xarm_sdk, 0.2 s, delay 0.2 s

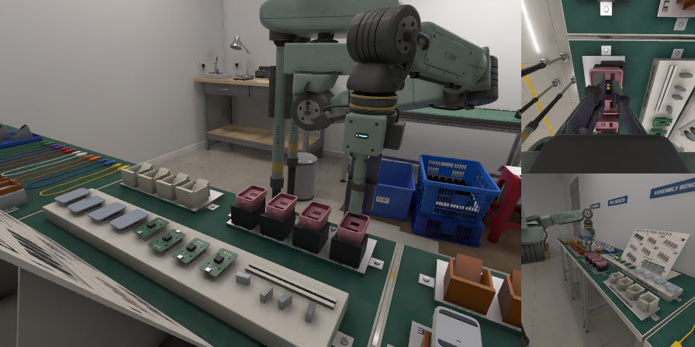R 624 137 83, 1 1 -100, 98 -22 1, 9. Base. Camera 1068 118 309, -87 -29 -39, -32 95 1
arm.set_servo_cartesian([623.9, 137.2, 83.1, 179.5, -0.5, 77.5])
arm.set_gripper_position(65)
base.move(0.0, 0.0, 0.0)

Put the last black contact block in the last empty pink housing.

arm.set_servo_cartesian([611.9, 139.0, 76.5, 180.1, -0.2, 77.5])
arm.set_gripper_position(48)
base.move(0.1, 0.0, 0.0)
